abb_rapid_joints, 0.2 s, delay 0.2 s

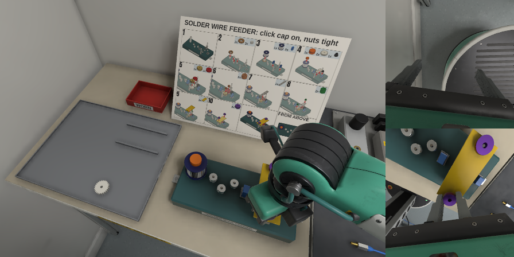R joints 77 67 -84 131 -97 89 -150, 423 -289 975, 0 0 -100, 56 -83 0, 25. L joints -32 8 -10 85 0 -43 1, 185 246 433, 16 -1 -99, -20 -98 -2, 110. Torso joints 669. Camera 262 -185 1434, 58 16 -80, 22 -97 -3
T_ROB_R: MoveAbsJ [77.4,67.1,-84.0,131.2,-97.5,89.2,-150.3], vmax, fine, tool0;
T_ROB_R: g_MoveTo 25.1;
T_ROB_L: MoveAbsJ [-31.8,8.2,-10.0,84.7,0.2,-43.0,1.2], vmax, fine, tool0;
T_ROB_L: g_MoveTo 110.0;
Set_torso [669.0];

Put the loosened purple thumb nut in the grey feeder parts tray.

T_ROB_R: MoveAbsJ [80.0,58.6,-81.6,129.5,-94.1,93.3,-137.2], vmax, fine, tool0;
T_ROB_R: g_MoveTo 0.1;
T_ROB_L: MoveAbsJ [-31.8,8.3,-10.0,84.7,0.3,-43.1,1.2], vmax, fine, tool0;
